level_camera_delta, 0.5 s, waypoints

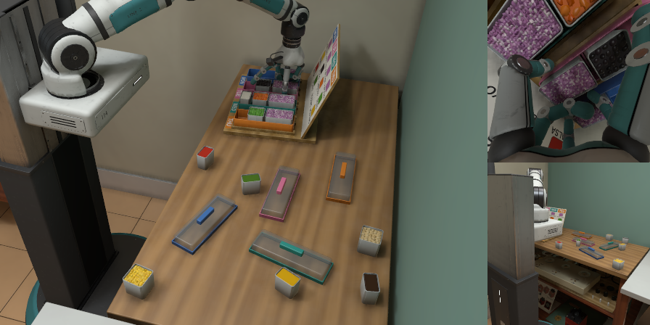R 162 887 1496, -4 100 -2, 17 2 99, 76, tips 0 -50 146, 110 -36 130, 25 36 145, -26 36 145, 20 7 94. Base. Camera 954, 1 64 77, 100 -2 0

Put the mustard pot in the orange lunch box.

R500497500500500500493t500503500i503499498m499497502r501499501l500500500 B500499500
